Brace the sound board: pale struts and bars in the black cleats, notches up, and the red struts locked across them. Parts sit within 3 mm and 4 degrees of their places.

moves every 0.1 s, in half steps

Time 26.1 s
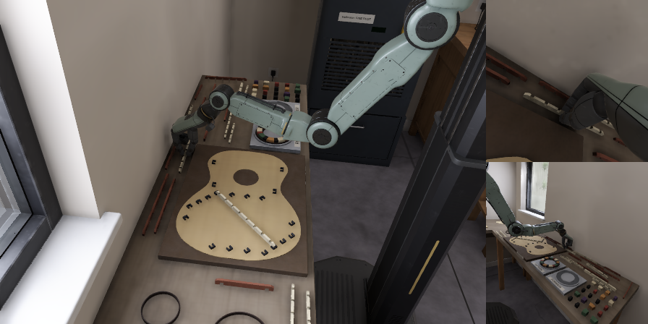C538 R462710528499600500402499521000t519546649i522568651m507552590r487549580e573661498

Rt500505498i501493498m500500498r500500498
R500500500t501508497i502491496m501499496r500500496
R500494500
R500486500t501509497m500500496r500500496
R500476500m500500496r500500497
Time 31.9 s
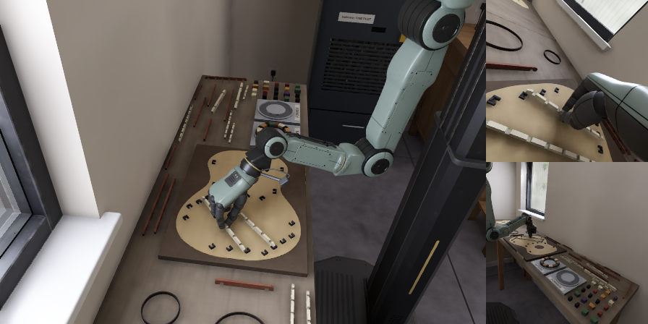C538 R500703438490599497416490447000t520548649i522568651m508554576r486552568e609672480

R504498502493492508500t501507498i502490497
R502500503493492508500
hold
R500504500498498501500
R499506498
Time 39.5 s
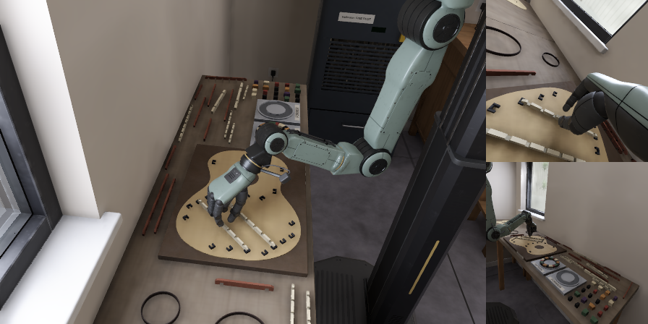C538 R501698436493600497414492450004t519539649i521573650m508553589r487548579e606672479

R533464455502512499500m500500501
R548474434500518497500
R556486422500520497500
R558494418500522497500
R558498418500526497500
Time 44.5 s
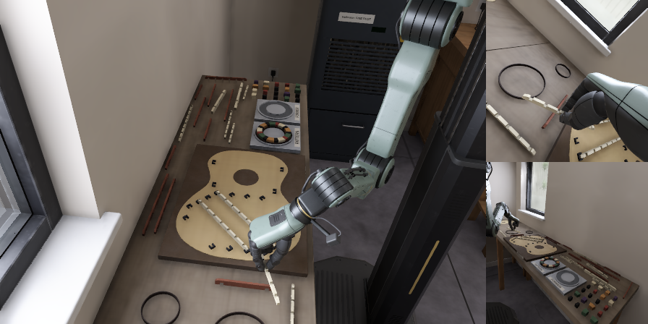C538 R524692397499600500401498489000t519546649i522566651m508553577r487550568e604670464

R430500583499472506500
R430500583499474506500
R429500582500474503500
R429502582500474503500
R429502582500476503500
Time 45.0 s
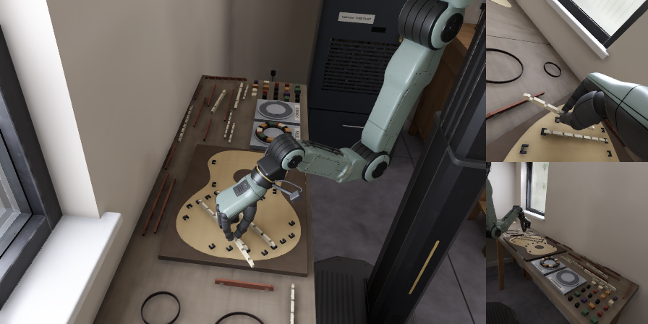C538 R504693420496600498407496464000t519546649i522566651m508554576r487551567e603671473

R431506581500478503500
R432514579500480503500
R441524568500482503500
R454532552500488503500
R475534529500494503500
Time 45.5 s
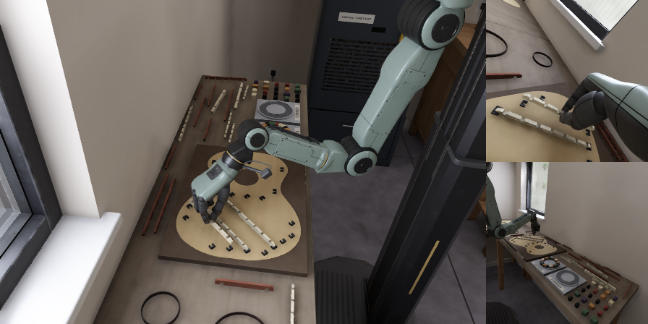C538 R488699438495600496414494449000t519546649i522566651m508554576r487551567e595670477

R491530512501498502500
R500518503
hold
hold
R503500500
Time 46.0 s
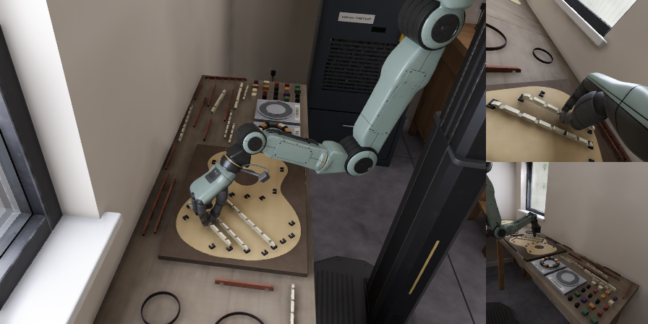C538 R488702439495600497414494449000t519546649i522566651m508554576r487551567e595670478

R504502499502502499500
hold
R502500499503502500500
R500502500
R499506498
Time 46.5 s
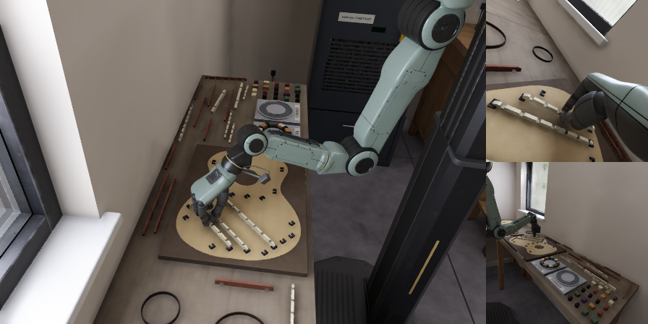C538 R488703439495600498414495450000t519546649i522566651m508554576r487551567e596670478

R498508497
R499508498
R500506500
R500506500
hold
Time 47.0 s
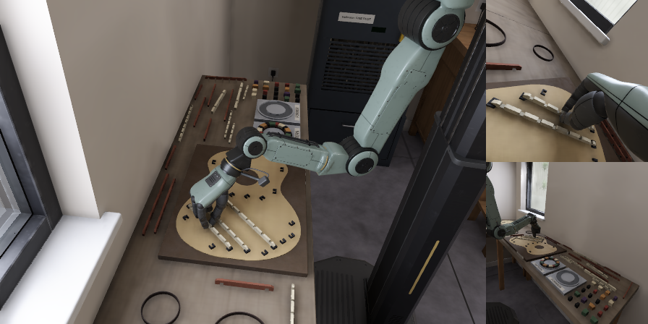C538 R488704438495600498414495450000t519546649i522566651m508554576r487551567e596670478

hold
R500502500
R498502501
R498502501501500502500
R500500500502500503500
hold
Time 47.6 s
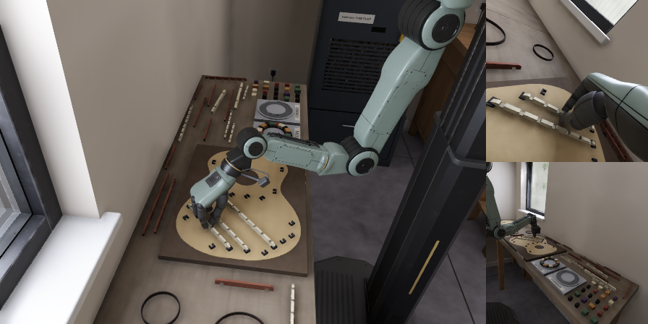C538 R488705439494600499414494450000t520546649i522566651m508554576r487551567e596670478

hold
hold
Rt501504499i500495499
Rt499500500i500499500
Rt500499500i500501500
hold
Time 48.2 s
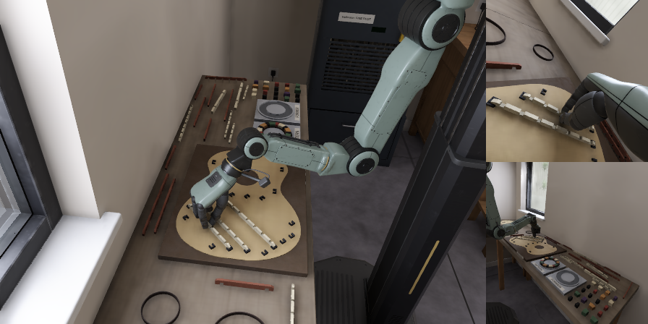C538 R488704439494600499414494450000t519545649i522567651m508554576r487551567e596670478

Rt500499500
Ri500501500
Rt501495500i500505499m500500501r500500501
Rt500493500i499507499m500500502r500498506
Rt500493499i499504499m500499508r500497508
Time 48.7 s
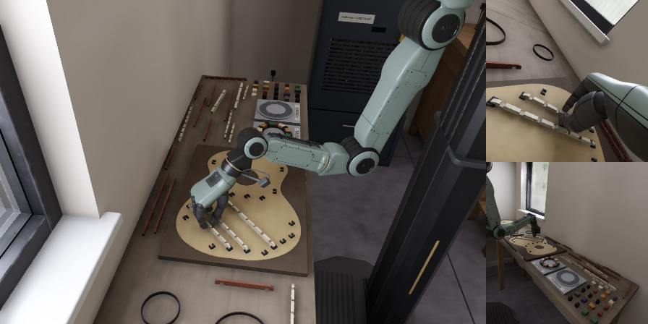C538 R488704439494600499414494450002t520542649i522572650m508554577r487551569e596670478

Rt500495499m500499505r500497508
Ri500499500m500499508r500499506
Rt500502500m500500506r500500504
Rt500503501i500499500m500500506r500501503
hold
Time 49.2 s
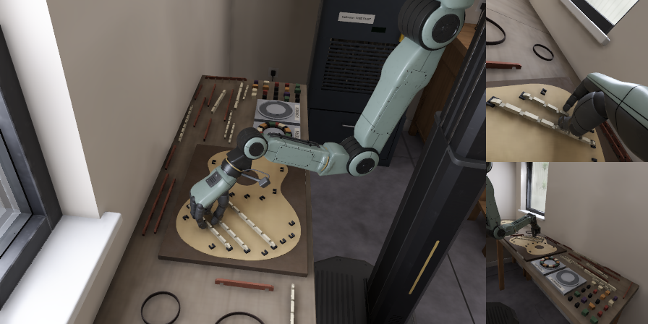C538 R488705439494600499414494450005t519539648i521573650m508553588r487548579e596670478

Rr500500501
R500498500t500502500i500497500m499500501
R500492500i500499500
R500484500t501506498i501495498m500500499r500500498
R500476500t501510497i502491497m500500496r500500496
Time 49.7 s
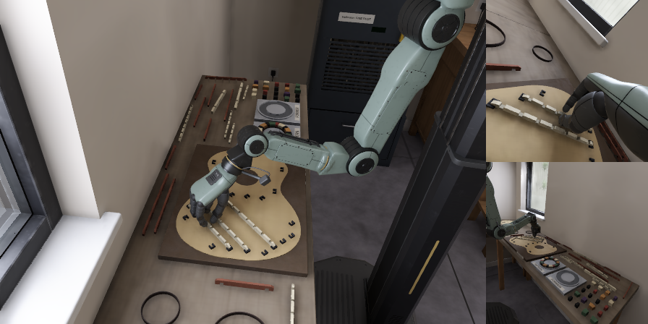C538 R488702439494600499414494450000t520544648i522568649m508553589r487548579e596670477

R501466512500502500500t499500500i500501500m500500501r500500501
R503458533500504500500t499500500i500500501m500500501r500500501
R505462559500508500500t500503499i500498499m500500497r500501498
R510474586500512500500i501494498m500500496r500500496
R512486599498514501500t501505499m500500496
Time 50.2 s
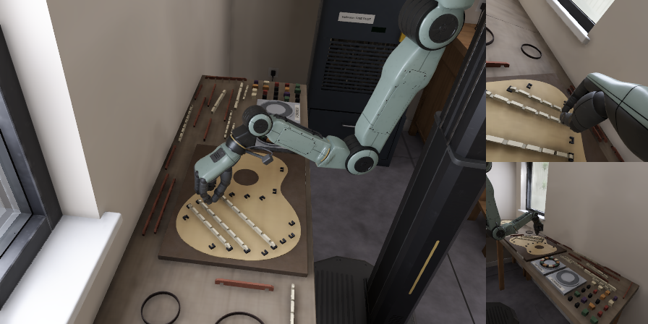C538 R490693454493600499410493456000t520548647i523564648m508553585r487549576e597670480

R512494604498516501500m500500496r500500497
R512498604500516500500t500497501i499503501r500500497
R512500604500518500500t500497501m500500496r500500497
R512502604500520500500m500500498r500501498
R512502604500520500500t500503499i500497499
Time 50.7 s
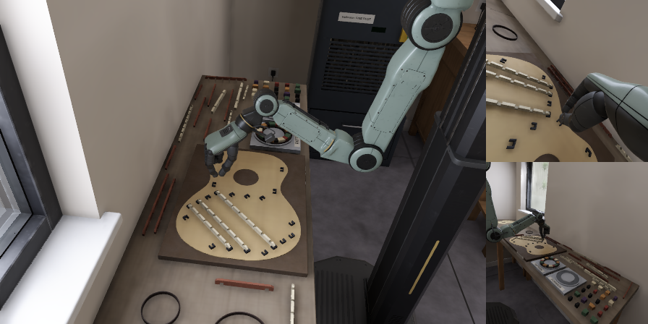C538 R493693483492600499404492472000t520546648i522566649m508553580r487549572e604671485

R512500604500520500500t500505499i501495499m500500498r500501498
R510500603500520500500m500501497r500501498
R510500603501522502500t499495502i499505502m500500510r500499509
R510500603501522502500
R512500604500522500500r500499508
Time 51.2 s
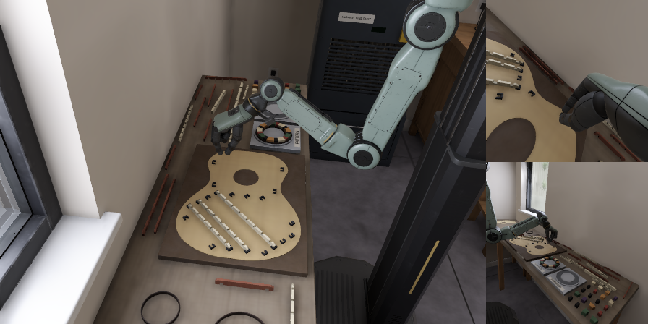C538 R497693512490600499401490492000t519544649i522569650m508552589r487549579e605672488

R512500604500520500500t500498500
R512500604501520502500
R510500603501520502500
R510502603501520502500
R510502603501518502500
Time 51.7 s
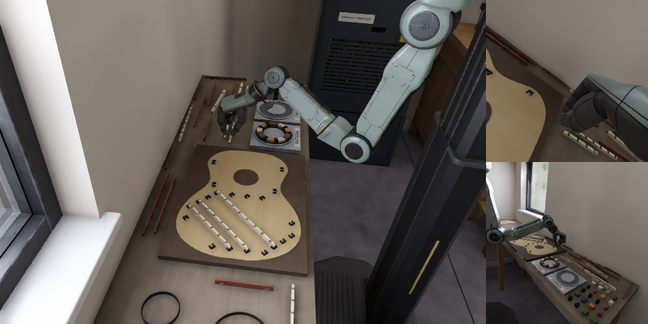C538 R500693541489599500401489511000t519543649i521569650m508553590r487549580e602671494

R512508602501516502500
R511516600501516502500
R509526588500514500500
R507534572503510500500
R505536546503508500500
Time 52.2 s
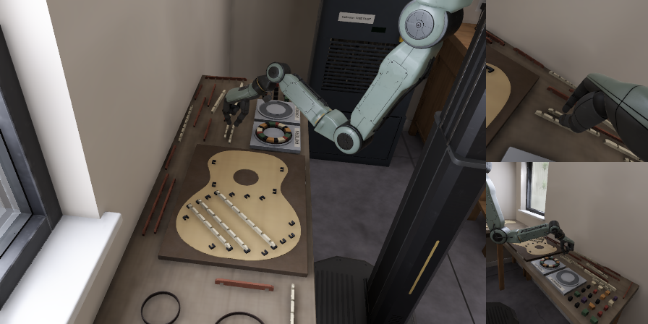C538 R503699565488599501403488523000t519543649i521569650m508553590r487549580e599669502

R503532520
R499524506
R499512498
hold
hold
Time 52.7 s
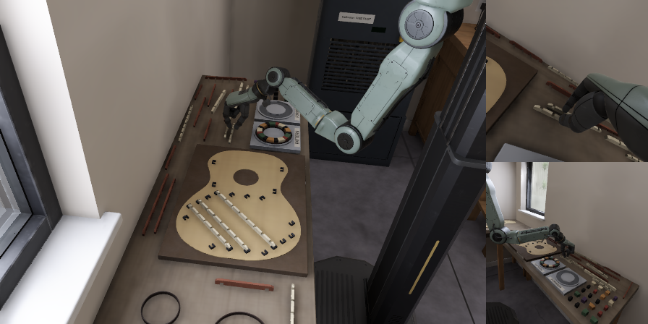C538 R503703566488599502404488524000t519543649i521569650m508553590r487549580e599669503

hold
R499512498500498500500
R500524497
R502524499
R500518500
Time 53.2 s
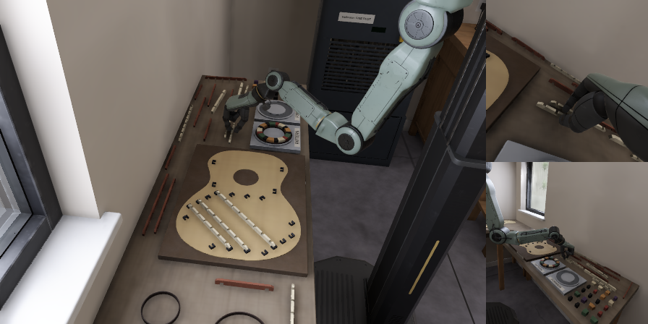C538 R503708566488599502404488523000t519543649i521569650m508553590r487549580e600669502

R500514500
R500512500
hold
R500502500
hold
hold
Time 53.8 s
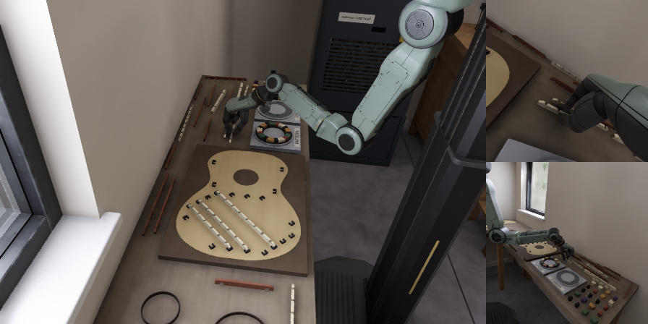C538 R503710566488599502404488523000t519543649i521569650m508553590r487549580e600669502

Rt500503500i500497500
Rt500505500i500495500
hold
Rt500501499i500498499
Rt501504498i501495498m500500498r500500499
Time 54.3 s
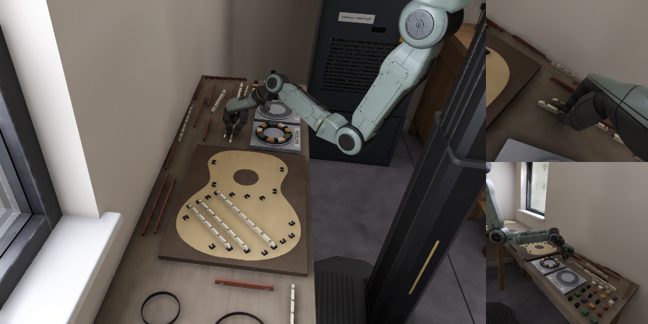C538 R503710566488599502404488523000t519545649i522567651m508553590r487549580e600669502

Rt501507497i501492497m500499496r500500496
hold
Rm500500496r500500496
R500496500m500500496r500500497
R500490500m500500496r500500497
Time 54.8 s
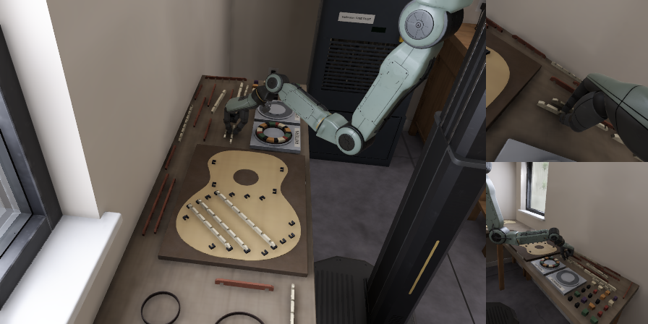C538 R503709566488599502404488523000t519546648i522566650m508552583r487549574e600669502

R500482500m500500496r500500497
R500472500m500500496r500501497
R499462488500498500500
R495454466500494500500m500500497r500501497
R490452440499492498500
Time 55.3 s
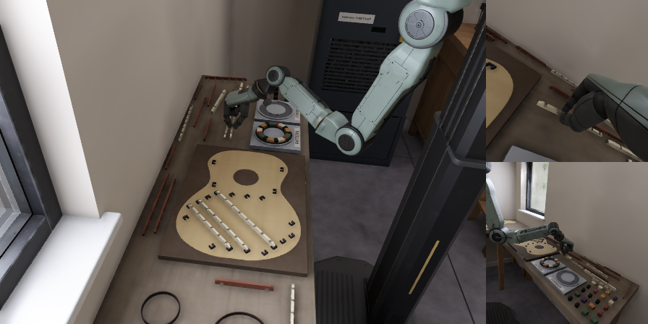C538 R503699561488599502403488521000t519546648i522566650m508553578r487550570e600669501

R487456417499488498500m500501498r500501497
R486466403499486498500
R484480397499484498500
R483490395500482500500
R483498392499482498500
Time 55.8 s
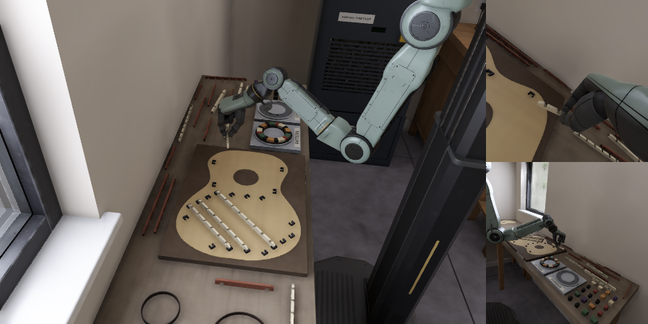C538 R498693533489599501401489506000t519546648i522566650m508553577r487551567e602671494

R483500392497480500500
R483500392497480500500
R483500392499480498500
R484500394499478498500
R484500394500478500500
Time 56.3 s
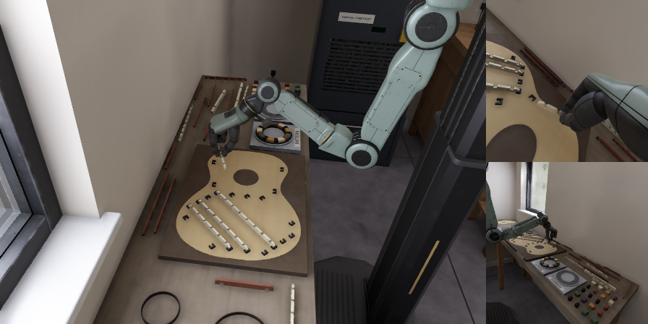C538 R493693503491600499401490487000t519546648i522566650m508553577r487551567e603671488

R483500392498478501500
R483502392497478500500
R483502392499480498500
R482500393499480498500
R482500393497480500500
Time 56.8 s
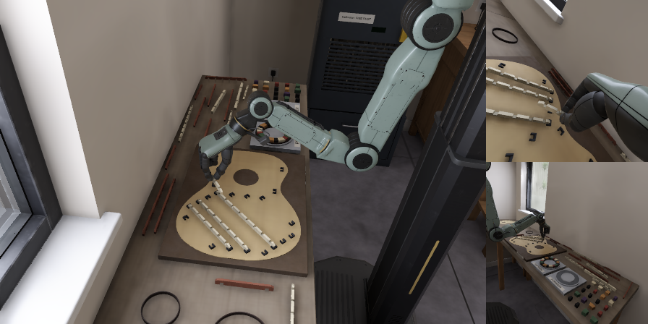C538 R488693473492600497406492468000t519546648i522566650m508553577r487551567e600671484

R483500395498480501500
R483500392500482500500
R483502392500484500500
R484508394499484498500
R484518404497486500500
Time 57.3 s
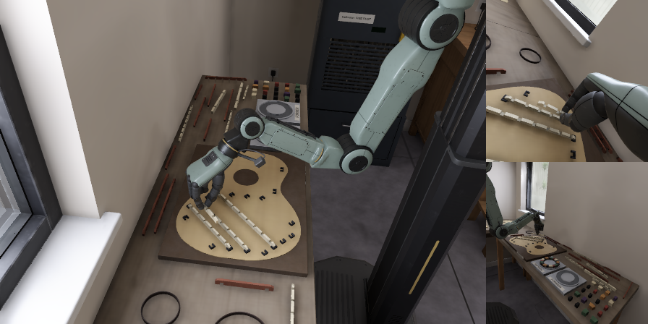C538 R484694443494600497412493453000t519546648i522566650m508553577r487551567e592669479

R487528420498490501500
R492534446498492501500
R495534476
R496524495
hold
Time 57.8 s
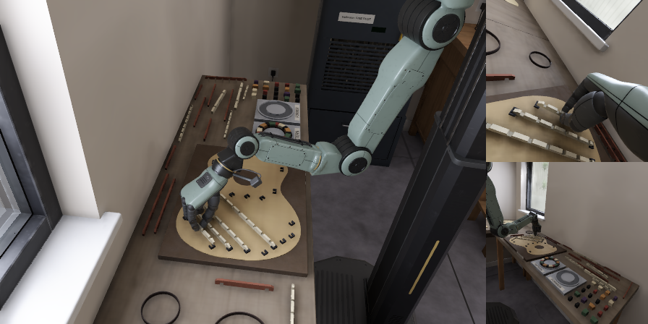C538 R482702433494600496415492449000t519546648i522566650m508553577r487551567e590668476

R501502502
hold
hold
R498500501
R497500502498502501500
R498500501498502504500
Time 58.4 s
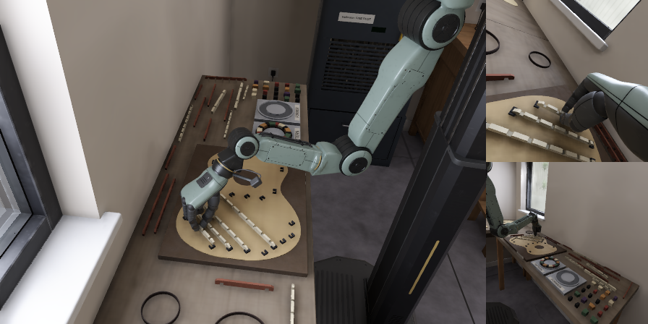C538 R482702434493600495414491449000t519546648i522566650m508553577r487551567e590668476

hold
R500504500
R497508500
R496508498
R499506498
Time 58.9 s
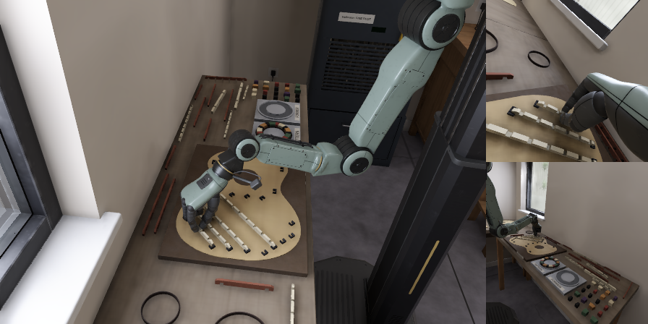C538 R481703433492600495414490450000t519546648i522566650m508553577r487551567e591669476

R500506500
R501506502
hold
R500502500
hold
